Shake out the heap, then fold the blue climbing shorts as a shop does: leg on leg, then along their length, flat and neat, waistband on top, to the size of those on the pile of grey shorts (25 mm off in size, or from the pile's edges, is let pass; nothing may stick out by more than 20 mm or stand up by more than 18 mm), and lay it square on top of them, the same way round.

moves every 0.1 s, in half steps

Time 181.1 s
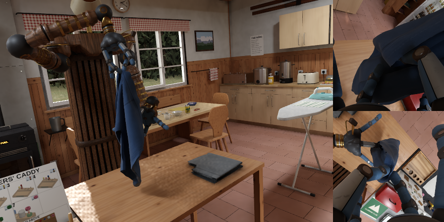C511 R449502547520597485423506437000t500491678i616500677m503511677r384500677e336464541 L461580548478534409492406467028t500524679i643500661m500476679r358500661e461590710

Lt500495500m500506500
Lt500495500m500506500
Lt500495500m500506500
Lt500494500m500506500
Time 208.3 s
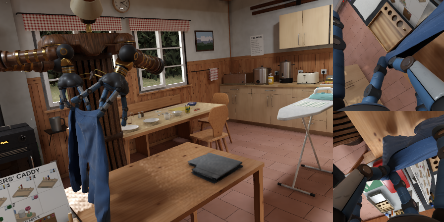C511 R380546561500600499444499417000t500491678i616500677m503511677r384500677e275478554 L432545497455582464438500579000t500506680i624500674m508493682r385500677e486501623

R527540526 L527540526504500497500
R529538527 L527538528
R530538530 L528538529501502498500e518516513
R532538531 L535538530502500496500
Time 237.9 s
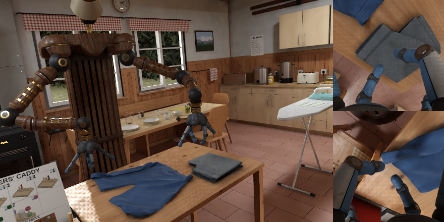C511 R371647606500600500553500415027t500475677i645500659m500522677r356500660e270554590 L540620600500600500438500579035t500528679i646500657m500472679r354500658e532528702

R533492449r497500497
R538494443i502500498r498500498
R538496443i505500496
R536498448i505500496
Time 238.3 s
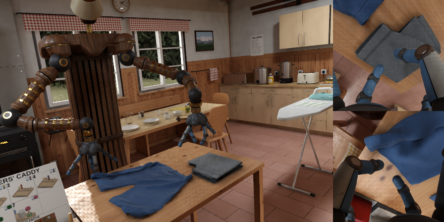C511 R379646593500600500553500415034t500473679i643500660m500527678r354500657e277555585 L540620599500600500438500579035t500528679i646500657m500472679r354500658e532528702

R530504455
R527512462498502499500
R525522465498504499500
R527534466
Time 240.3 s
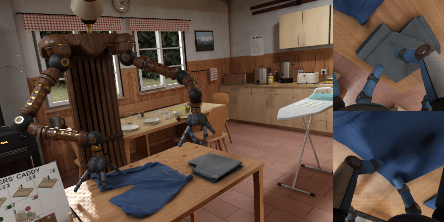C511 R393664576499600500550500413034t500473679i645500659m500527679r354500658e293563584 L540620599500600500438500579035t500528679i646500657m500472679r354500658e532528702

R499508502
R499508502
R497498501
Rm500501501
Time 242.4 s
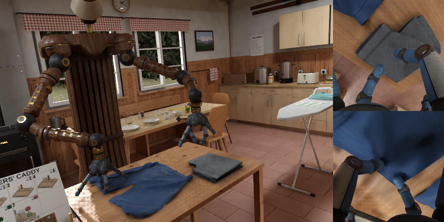C511 R398664567500600500553500415035t500473679i645500659m500527679r354500658e299563580 L541620599500600500438500579035t500528679i646500657m500472679r354500658e532528702

R499476497
R499458502m499500500
R497442501m500499499e492480483
R497428501e491476478
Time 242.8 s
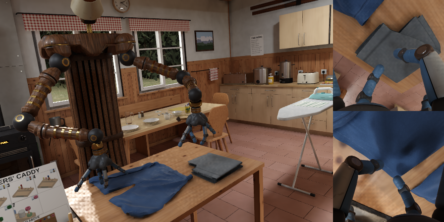C511 R399656566500600500554500416036t500473679i645500659m500528679r354500658e298560577 L541620599500600500438500579035t500528679i646500657m500472679r354500658e532528702

R499428502e493478481
R500456500500500500500
R499486502
hold
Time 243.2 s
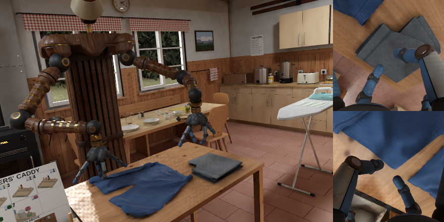C511 R399646566500600500554500416035t500473679i645500659m500528679r354500658e296557575 L540620599500600500438500579035t500528679i646500657m500472679r354500658e532528702

hold
Rt500499500m500500501
Rt500488504i496500503m500512504r505500504
Rt500461508i485500511m500538508r516500512
Rt500443505i474500516m500565504r528500518
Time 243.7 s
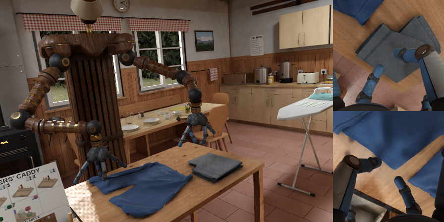C511 R399646566500600500554500416059t500460684i638500664m500539683r359500662e296557575 L540620599500600500438500579035t500528679i646500657m500472679r354500658e532528702

Rt500435497i477500513m500570497r530500517
Rt500453492i481500508m500550492r523500511
Rt500471493i489500504m500526493r512500505
Ri494500502
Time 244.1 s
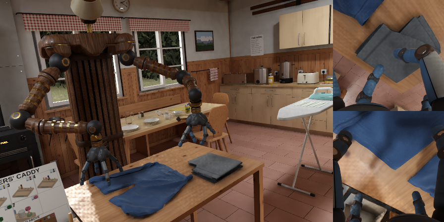C511 R399646566500600500554500416193t500394680i612500678m500606680r389500678e296557575 L540620599500600500438500579035t500528679i646500657m500472679r354500658e532528702

hold
Ri499500500
Rt500501500 Lt500510504i496500504m500490503r504500504
Lt500535508i485500511m500465507r515500511
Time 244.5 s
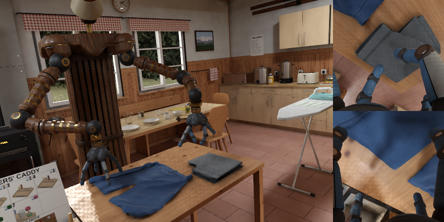C511 R399646566500600500554500416195t500389679i610500679m500609679r390500679e296557575 L540620599500600500438500579038t500529680i646500658m500471680r355500658e532528702

Lt500559506i473500518m500437505r527500518
Lt500565498i468500517m500429497r531500517
Lt500549493i477500512m500447493r523500512
Lt500529492r513500505
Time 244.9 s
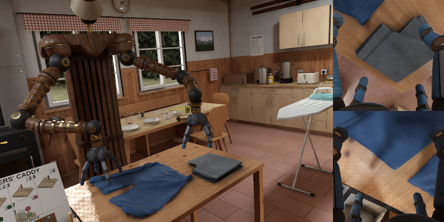C511 R399646566500600500554500416195t500390679i610500679m500609679r390500679e296557575 L540620599500600500438500579178t500599683i615500677m500401683r385500677e532528702

Li495500502r505500502
Lm500497498
hold
R502498501500502500500 L490498511500498500500t500499500
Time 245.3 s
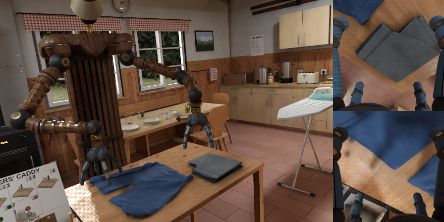C511 R399646566500600500554500416195t500390679i610500679m500609679r390500679e296557575 L540620599500600500438500579195t500611678i609500679m500391679r390500679e532528702

R506498501500504500500 L480498528500496500500
R514498502500508500500 L463500549500494500500
R520498505500512500500 L451502565500492500500e499516559
R524500505498512499500 L442504570500492500500e497516563
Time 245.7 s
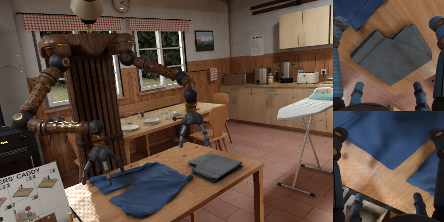C511 R402646566500600501549501413195t500390679i610500679m500609679r390500679e299559576 L533620609500600500435500576195t500610679i609500679m500390679r390500679e532531713

R525500503498512499500 L439506568500492500500e492518558
R523500502500512500500 L437508563502490501500e489520552
R522500504500512500500 L437508559502490501500e488520545
R523500502498514499500 L435508553502490501500e486522540
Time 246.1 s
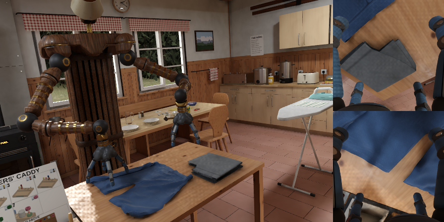C511 R408646567500600500540500408195t500390679i610500679m500609679r390500679e305561577 L520622623501600499429501571195t500610679i609500679m500390679r390500679e530535726

R523500502498514499500 L434508551502490501500e485522537
R524498505500512500500 L437510545502490501500e484522530
R522498504500512500500 L438510542502490501500e484522525
R523500502498512499500 L438510537501492503500e483522523
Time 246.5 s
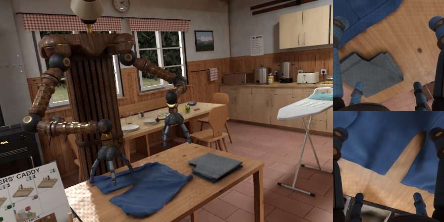C511 R413646568499600500530500405195t500390679i610500679m500609679r390500679e310564578 L506624633501600500424501565195t500610679i609500679m500390679r390500679e526540735

R523500502498512499500 L440512533502492501500e482522518
R523500502500512500500 L442512528502490501500e483522512
R523500502500514500500 L445512523500490500500
R522502504499514497500 L443512517500490500500
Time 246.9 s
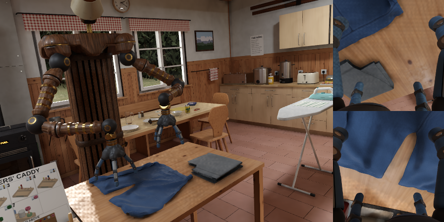C511 R419646568499600500521500402195t500390679i610500679m500609679r390500679e316566579 L494627639500600499419501559195t500610679i609500679m500390679r390500679e522545739

R522500504499512497500 L439514516502490501500
R523500502500512500500 L433516510502492501500
R523500502500512500500 L429516504500492500500
R522500504498512499500 L425518500500490500500
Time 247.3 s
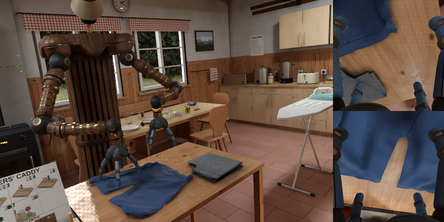C511 R425647568500600500511501401195t500390679i610500679m500609679r390500679e321568580 L480631641500600500415500553195t500610679i609500679m500390679r390500679e517552739

R522500504498512499500 L420520495500490500500
R522502504500512500500 L418522492500492500500
R523502502500514500500 L417522487500492500500e468542460
R522502504498512499500 L417524483500490500500e465542457
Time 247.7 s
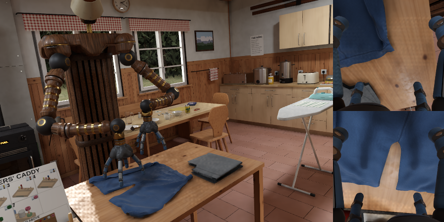C511 R430647569499600500501500400195t500390679i610500679m500609679r390500679e327570581 L462636639500600500412500547195t500610679i609500679m500390679r390500679e509562732

R523502502498510499500 L416524480500490500500
R523506502499510497500 L417524478500490500500
R522512504501508498500 L423524477500492500500
R521516503500508500500e528498498 L427524472499492502500
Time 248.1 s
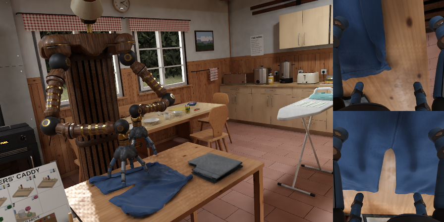C511 R436649569500600500493500400195t500390679i610500679m500609679r390500679e332571583 L445641634500600501408500540195t500610679i609500679m500390679r390500679e499572723

R523520502498508499500 L430524469497492501500
R525526503498508499500 L433524468498494499500
R522528504500508500500 L437524466498496499500
R522528504499510497500 L438524464
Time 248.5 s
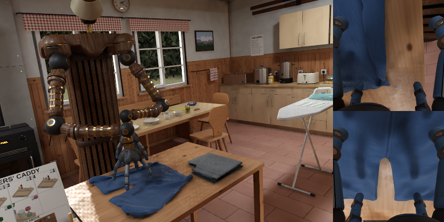C511 R441655569499600500487500401195t500390679i610500679m500609679r390500679e339571583 L430647627500600500406500535195t500610679i609500679m500390679r390500679e487580714

R522530504499508497500 L436524463500498500500
R518526504498506499500 L444522469
R514518502498506499500 L457516478497498501500
R508510502 L476510486
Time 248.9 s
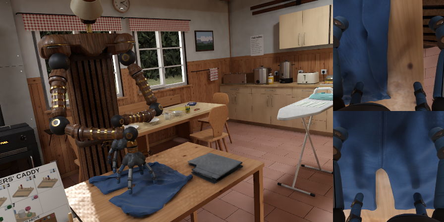C511 R445661570499600500481500402195t500390679i610500679m500609679r390500679e344572585 L418652620500600501406500534195t500610679i609500679m500390679r390500679e474585707

hold
hold
R501498503
hold
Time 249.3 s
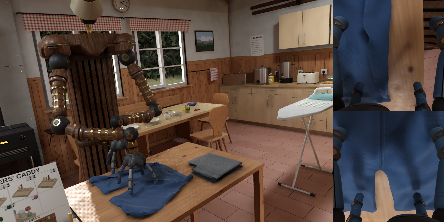C511 R446661570500600499481499402195t500390679i610500679m500609679r390500679e345572586 L417653619500600500406500534195t500610679i609500679m500390679r390500679e474586706

hold
L502500501
hold
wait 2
R499500502
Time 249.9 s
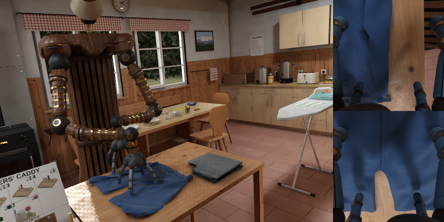C511 R446661570500600499481499402195t500390679i610500679m500609679r390500679e345572586 L417653619500600500406500534195t500610679i609500679m500390679r390500679e474586706

R499504502
R499508502
R499508502e504496495
R496508503
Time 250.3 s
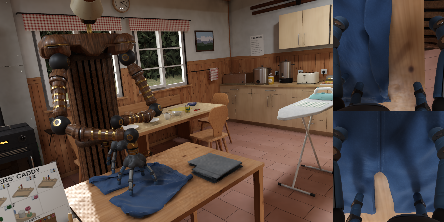C511 R446663570500600500481500402195t500390679i610500679m500609679r390500679e345572586 L417653619500600500406500534195t500610679i609500679m500390679r390500679e474586706

R497506501
R499506502
R499508502
R499508502
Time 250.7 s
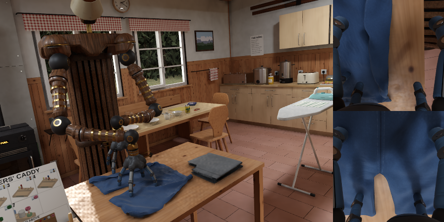C511 R446665570500600500481500402195t500390679i610500679m500610679r390500679e345572586 L417653619500600500406500534195t500610679i609500679m500390679r390500679e474586706

R499498502t500501500
hold
hold
hold
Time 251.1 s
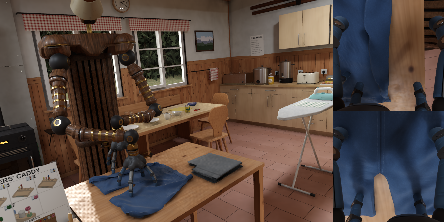C511 R446665570500600500481500402195t500390679i610500679m500610679r390500679e345572586 L417653619500600500406500534195t500610679i609500679m500390679r390500679e474586706

hold
hold
R499500502 L499514502
R499502502 L500530500
L500534500
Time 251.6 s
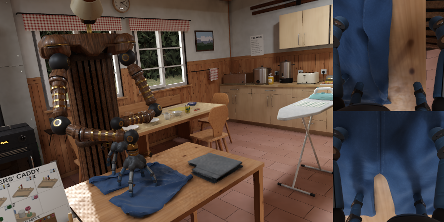C511 R446665570500600500481500402195t500390679i610500679m500610679r390500679e345572586 L417656619500600500406500534195t500610679i609500679m500390679r390500679e473586706

L499532502
L498528504
L499524502
L499516502
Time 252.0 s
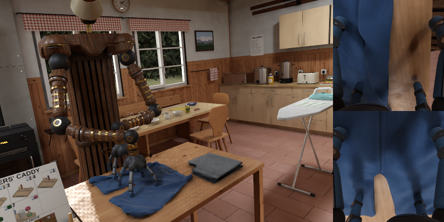C511 R446665570500600500481500402195t500390679i610500679m500610679r390500679e345572586 L417663619500600500406500534195t500610679i609500679m500390679r390500679e473586707

L498508504
L494502513
Rr501500500 L489500523
L486500529
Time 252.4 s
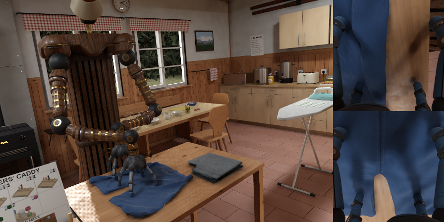C511 R446665570500600500481500402195t500390679i610500679m500610679r390500679e345572586 L416664621500600500406500534195t500610679i609500679m500390679r390500679e473586708

L486498529
L486498529
Rr501500501 L486500529
Rt500501501 L487500527
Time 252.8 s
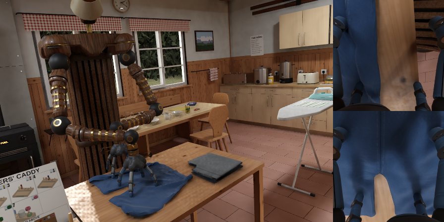C511 R446665570500600500481500402195t500390679i610500679m500610679r390500679e345572586 L413664627500600500406500534195t500610679i609500679m500390679r390500679e476585710

L487498527
Rm500500499 L486498529
Rt500501500 L486500529
L487500527
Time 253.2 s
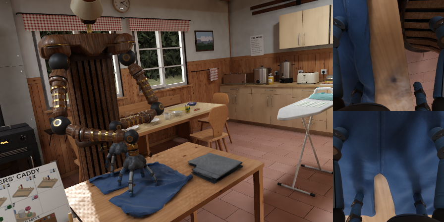C511 R446665570500600500481500402195t500390679i610500679m500610678r390500679e345572586 L410664633500600500406500534195t500610679i609500679m500390679r390500679e478584712

L487500527
Ri500499500m500500501 L486498529
L486498529
L484500528
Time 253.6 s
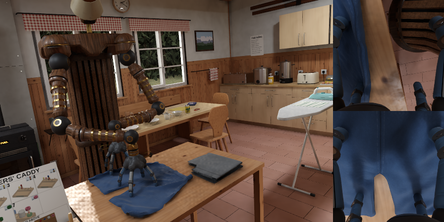C511 R446665570500600500481500402195t500390679i610500679m500610679r390500679e345572586 L407664639500600500406500534195t500610679i609500679m500390679r390500679e480584714

L484500528
L487500527
Rr501499500 L486500529
L486500529
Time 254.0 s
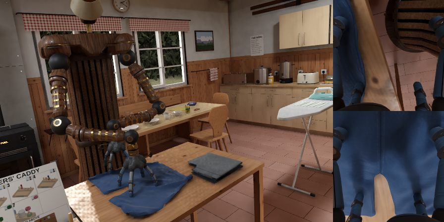C511 R446665570500600500481500402195t500390679i610500679m500610679r390500679e345572586 L404664645500600500406500534195t500610679i609500679m500390679r390500679e481583715

Rm500499500 L486498529
L486498529
L487500527e513494491
L487500527e521488479
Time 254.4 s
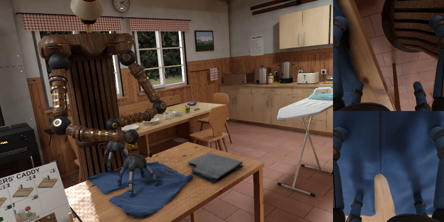C511 R446665570500600500481500402195t500390679i610500679m500610679r391500679e345572586 L402664651500600500406500534195t500610679i609500679m500390679r390500679e483582715

Ri499500500 L487500527e516490485
L490498515
Rt500501500r500501500 L495498506
hold
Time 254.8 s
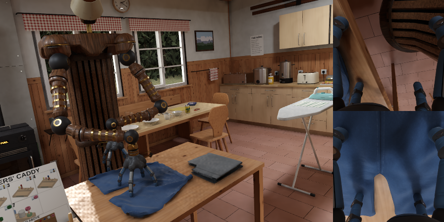C511 R446665570500600500481500402195t500390679i610500679m500610679r390500679e345572586 L400664655500600500406500534195t500610679i609500679m500390679r390500679e485581713

hold
L498490499
L496476498
L494462495e507494481
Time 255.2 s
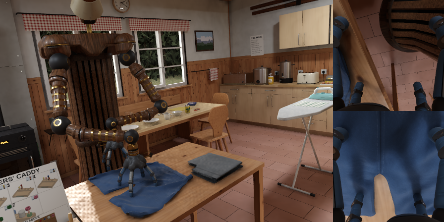C511 R446665570500600500481500402195t500390679i610500679m500610679r390500679e345572586 L400661654500600500406500534195t500610679i609500679m500390679r390500679e485581713

Ri500500501 L493456492e512490466
L491466487e503496470
L489478486
L486488482
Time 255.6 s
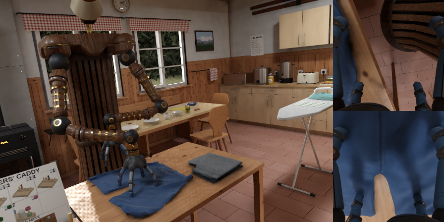C511 R446665570500600500481500402195t500390679i610500679m500610679r390500679e345572586 L398654652500600500406500534195t500610679i609500679m500390679r390500679e485580708

Ri499500500 L485496475
L484500468
L482500463
Rt500500501 L481500456
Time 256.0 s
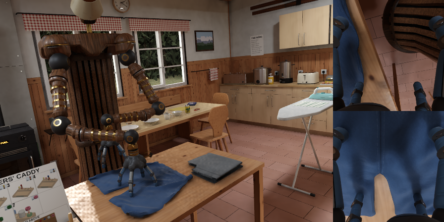C511 R446665570500600500481500402195t500391679i610500679m500610679r390500679e345572586 L394654645500600500406500534195t500610679i609500679m500390679r390500679e479583705

Rr501500500 L480498453
L482498454
Ri498500500m501500500 L482500454
L482500454
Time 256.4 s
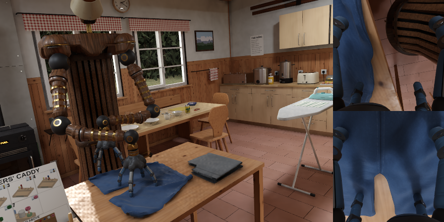C511 R446665570500600500481500402195t500390679i610500679m500610679r391500679e345572586 L390654634500600501406499534195t500610679i609500679m500390679r390500679e469587702

L484498459
L488498465
Rt500500499r500500501 L490502471
Ri500501501 L492510479
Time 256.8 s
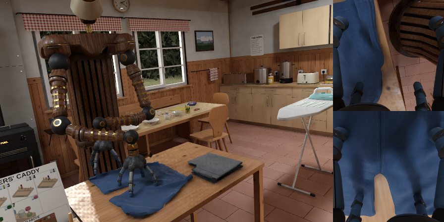C511 R446665570500600500481500402195t500390679i609500679m500610679r390500679e345572586 L387654625500600501406500534195t500610679i609500679m500390679r390500679e459589700

L494522484
L495536487
Rr500499500 L495546491
Rm500500501 L495536497
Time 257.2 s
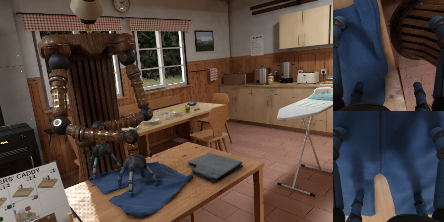C511 R446665570500600500481500402195t500390678i610500679m501610679r390500679e345572586 L386661622500600501406500534195t500610679i609500679m500390679r390500679e455590699

Rm499500500 L494520504
L487506518
Rt500501501 L478502532
L473500538
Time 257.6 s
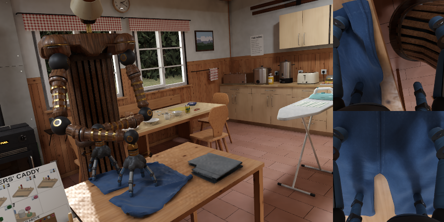C511 R446665570500600500481500402195t500390678i610500679m500610679r390500679e345572586 L383664625500600500406500534195t500610679i609500679m500390679r390500679e455590700

L471498542
Ri500499500r501500499 L474498541
L476500537
L475500535
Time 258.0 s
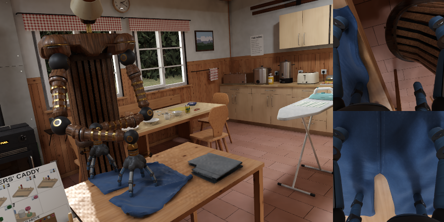C511 R446665570500600500481500402195t500390679i610500679m500610679r391500679e345572586 L377664634500600499406500534195t500610679i610500679m500390679r390500679e457590701

L475498535
Ri500500499 L481498531
L487500523
Rr500500501
